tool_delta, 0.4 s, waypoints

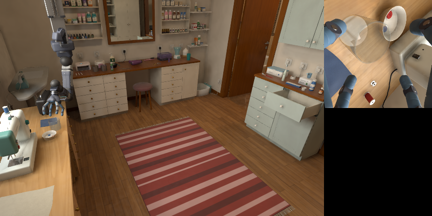R -875 795 1384, 4 78 -63, -67 -44 -59, 115, tips 0 -65 147, 65 0 147, 0 65 147, -65 0 147. Base. Camera 1036, 0 47 88, 100 0 0

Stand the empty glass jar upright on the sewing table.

R498498450490510500501t500500500i501500500m500500500r500500500
